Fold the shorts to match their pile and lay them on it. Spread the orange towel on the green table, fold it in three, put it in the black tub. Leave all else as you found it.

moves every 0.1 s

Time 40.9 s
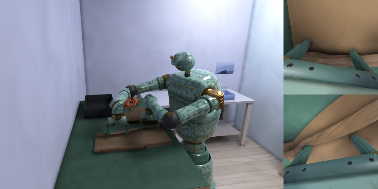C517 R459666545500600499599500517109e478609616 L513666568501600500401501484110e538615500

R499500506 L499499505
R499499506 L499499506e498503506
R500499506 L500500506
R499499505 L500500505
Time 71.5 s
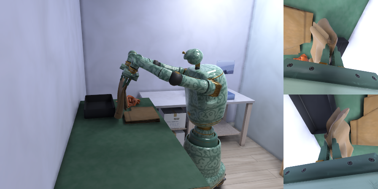C517 R457598652459589482590543510009e530574708 L466598601455589504412457480008e553574572

R492506499500500503500 L492505500500500503500
R494509499500501503500 L494509499500500502500
R496512499 L496513499
R497515499499500501500 L497515499500500501500
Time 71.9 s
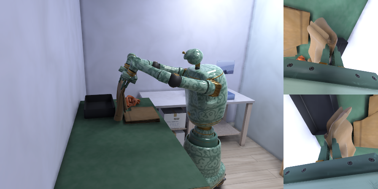C517 R454604651456588482589546509009e529577707 L463604601453588503413455480008e552577573

R498516500 L498516499500500502500
R500515501500500501500 L500515501
R503513500 L503513501
R507511501 L507511501
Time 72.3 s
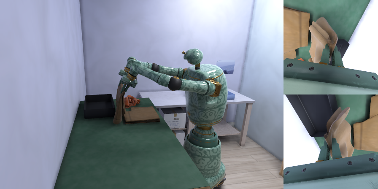C517 R454611651456588482588546509009e528582710 L463610601452588503414453480008e552581570

R511510502 L512510501
R515509503 L515509502
R517509503 L517508503
R517508503 L517508503
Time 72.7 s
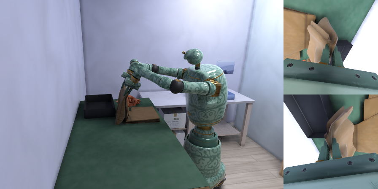C517 R460615652455588482588547509009e528585717 L469615602451587503414453480008e554584563

R516508503 L516508502
R516507503 L515507502
R515507503 L515507503
R515506503e501509511 L516507503
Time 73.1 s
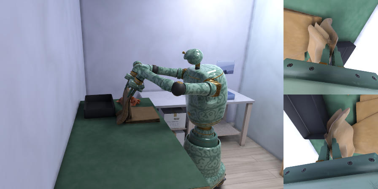C517 R467619653455588482588547509009e528588723 L476619603451587503414453480008e556586557

R515506502 L516506502
R514505502 L514505502e503506493
R513504502 L512504502e502505495
R509502502 L509502501e501502497
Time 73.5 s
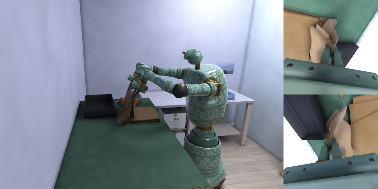C517 R473621654456588482588547509009e529590727 L481621604452587503414453480008e558589554

R505501501 L506501501
R503500500
hold
hold
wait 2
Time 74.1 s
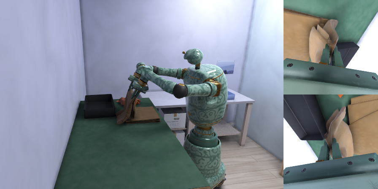C517 R473621654456588482588546509009e529590728 L482621604452588503414453480008e559589553

hold
R502500501 L502500500
R505501501 L504502501499499500500
R508503502499500501500 L508504501499499501500
R511505502 L511505502
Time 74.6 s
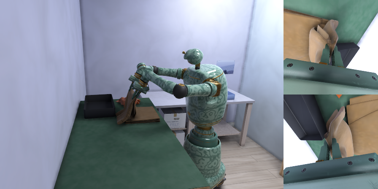C517 R475622655455587481588547509009e529591729 L483622605451587502414453479008e559589552

R513507503500500501500 L513507502500500501500
R514508503500500502500 L514508503500500501500
R515509503 L515509503500500501500
R515510503 L515509502
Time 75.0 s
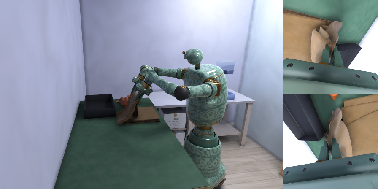C517 R481626656453586481587549509009e530594733 L489626606450587502415451479008e561592549

R515510502500501501500 L515509502499500501500
R514509502499501502500 L514510502
R514509502 L514510503500499502500
R514510503500500501500 L514510503
